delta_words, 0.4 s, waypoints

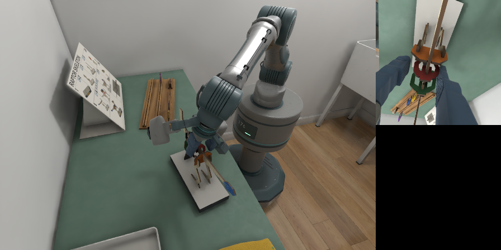R 13 494 436, -23 94 23, -89 -12 -44, 54. Camera 649, 0 66 75, 100 0 0

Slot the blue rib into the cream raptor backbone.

R left 1 up 8 near 1 tipaway 0
